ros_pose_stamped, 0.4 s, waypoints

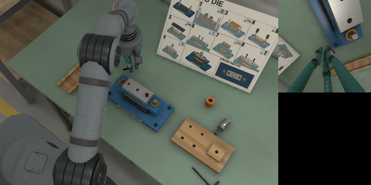R 559 58 69, 3 -2 -100, -97 -23 -2, 16. Camera 111 -365 970, 36 32 -88, 61 -79 -4
pose: {position: {x: 0.5594, y: 0.0582, z: 0.0691}, orientation: {x: -0.785, y: 0.619, z: -0.016, w: 0.001}}
gripper: {position: 0.0156}

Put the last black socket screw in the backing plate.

pose: {position: {x: 0.5341, y: 0.0422, z: 0.1627}, orientation: {x: -0.773, y: 0.597, z: -0.214, w: -0.021}}
gripper: {position: 0.0000}
